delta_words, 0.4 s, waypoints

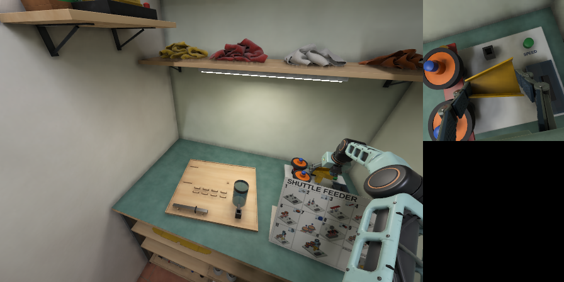R 613 635 618, 14 91 38, 94 -1 -34, 91. Base. Camera 755, 0 56 83, 100 0 0

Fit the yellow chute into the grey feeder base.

R down 6 close 10 B500500500
